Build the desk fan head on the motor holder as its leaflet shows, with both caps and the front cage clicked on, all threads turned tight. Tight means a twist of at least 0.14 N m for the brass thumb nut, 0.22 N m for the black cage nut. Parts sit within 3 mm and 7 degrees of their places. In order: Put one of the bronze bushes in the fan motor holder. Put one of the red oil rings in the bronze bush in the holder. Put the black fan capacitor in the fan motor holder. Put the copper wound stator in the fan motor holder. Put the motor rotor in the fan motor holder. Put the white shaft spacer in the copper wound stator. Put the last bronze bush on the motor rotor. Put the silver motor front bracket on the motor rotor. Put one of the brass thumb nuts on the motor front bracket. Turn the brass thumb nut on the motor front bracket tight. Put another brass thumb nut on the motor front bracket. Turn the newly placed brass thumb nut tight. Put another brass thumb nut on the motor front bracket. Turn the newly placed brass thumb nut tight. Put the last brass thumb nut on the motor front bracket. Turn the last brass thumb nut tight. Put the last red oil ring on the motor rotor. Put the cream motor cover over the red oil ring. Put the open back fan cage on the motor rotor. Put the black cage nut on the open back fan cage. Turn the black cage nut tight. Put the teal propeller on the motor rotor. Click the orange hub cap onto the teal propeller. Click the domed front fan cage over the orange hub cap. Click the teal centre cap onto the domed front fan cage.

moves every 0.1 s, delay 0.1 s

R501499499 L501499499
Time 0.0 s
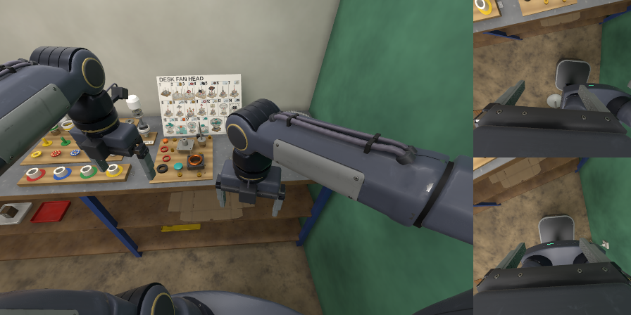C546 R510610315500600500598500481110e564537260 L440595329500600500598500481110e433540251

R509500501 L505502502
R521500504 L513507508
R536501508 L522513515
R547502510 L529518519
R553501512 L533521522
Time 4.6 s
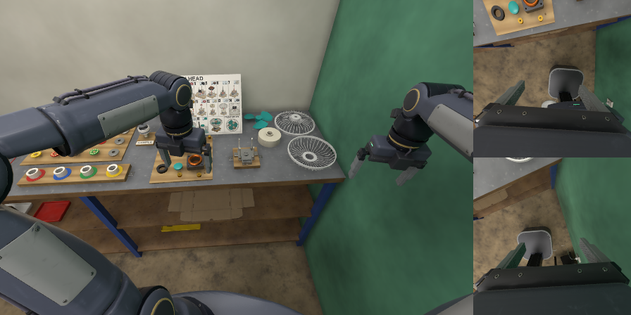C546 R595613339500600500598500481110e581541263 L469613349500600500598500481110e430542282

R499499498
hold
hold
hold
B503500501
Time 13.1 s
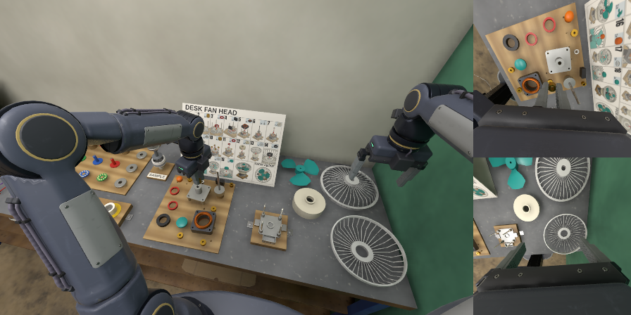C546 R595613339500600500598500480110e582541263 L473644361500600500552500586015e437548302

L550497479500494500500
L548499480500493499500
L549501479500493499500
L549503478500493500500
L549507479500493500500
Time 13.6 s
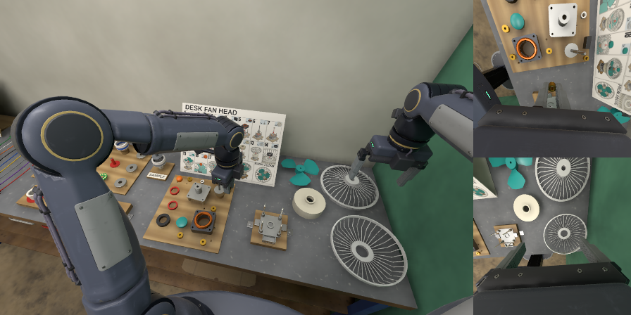C546 R595613339500600500598500480110e581541263 L499642350500600500541500591015e448547304

L548510480500493499500
L545516481500493499500e531508513
R499499499 L542523481500493499500e534511515
L535532485500494500500e535514514
L528539488500494500500e535516513
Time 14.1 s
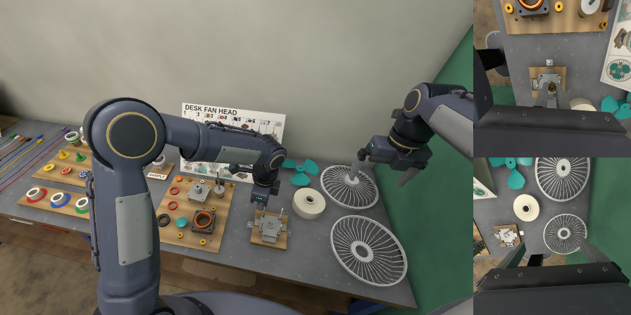C546 R595613339500600500598500480110e581541263 L524650340500600499529501596015e465550310

L516539492500494499500e527516512
L507533496501495499500e519513510
L501522498
L500512499
L499504499
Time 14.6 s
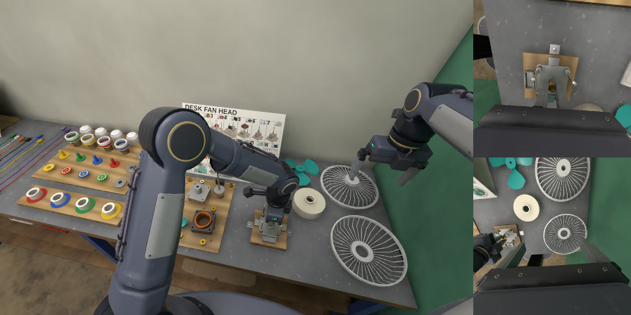C546 R595613339500600500598500480110e581541262 L532668337500600500520500598015e478557315

hold
hold
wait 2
L498500500
hold
hold
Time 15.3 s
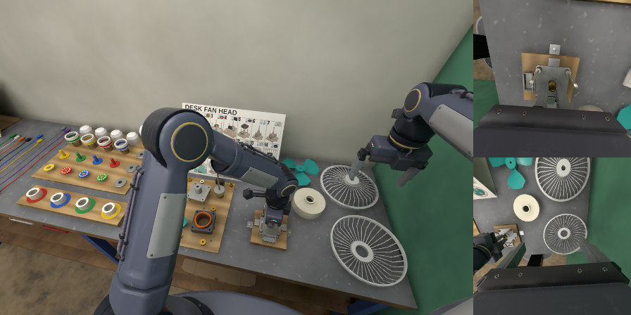C546 R595613339500600500598500480110e581541262 L532670337500600500520500598015e478558316

hold
L499501499
L499503499
L499504499
L499504499
L499504499
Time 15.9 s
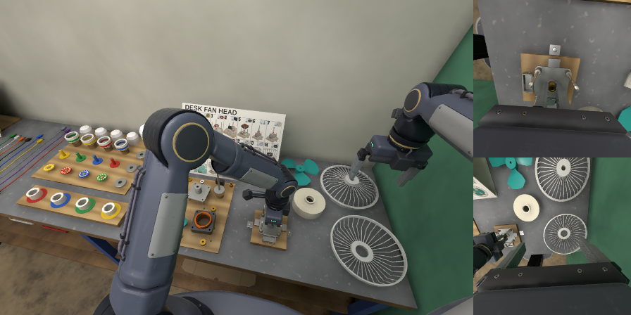C546 R595613339500600500598500480110e581541263 L532671337500600500520500598015e479558316

L499504499
hold
hold
hold
L499500499500500500511
hold
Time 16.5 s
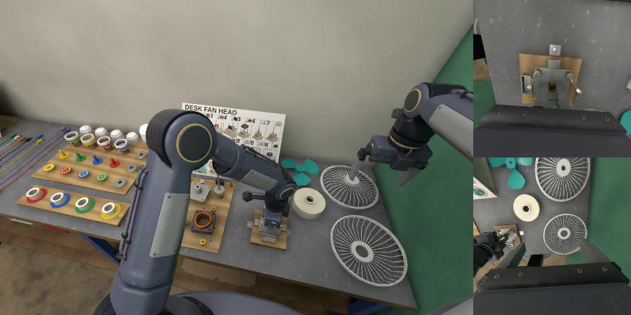C546 R595613339500600500598500480110e581541262 L532673337500600500520500598015e480559317

hold
hold
hold
L500499500
hold
hold
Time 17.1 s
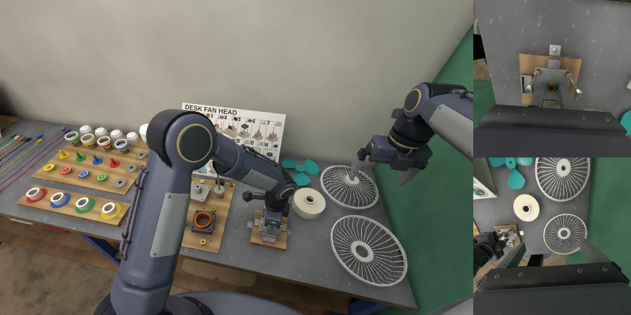C546 R595613339500600500598500480110e581541262 L532673337500600500520500598026e480559317

hold
L499486499
L499471499
L499460499
L498459499500501500500
L493464501500504500500
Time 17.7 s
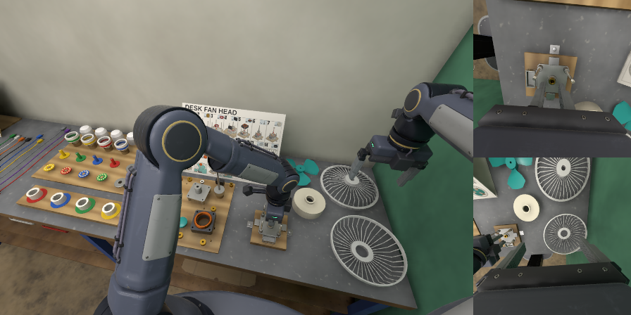C546 R595613339500600500598500480110e581541262 L532663337500600500520500598026e476555313

L484472504500507500528
L468482507499512500500e468493498
L456488510499517500500e461494498
L448492512500519500500e460494494
L447495511500519500500e462495491
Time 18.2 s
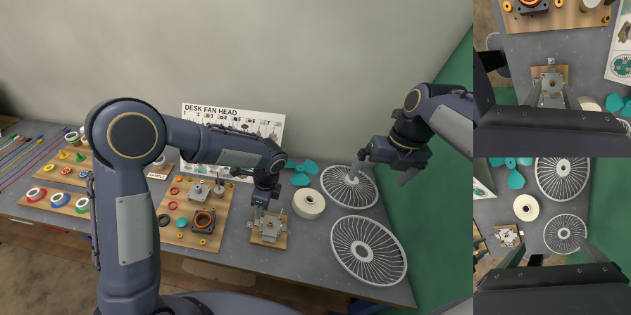C546 R595613339500600500598500480110e581541263 L520650340500600500537500593050e461549309

L446497512500519500500e464497490
L446498512500519501500e467498489
L447499512500519501500
L446500512500520500500
L447500512500520500500
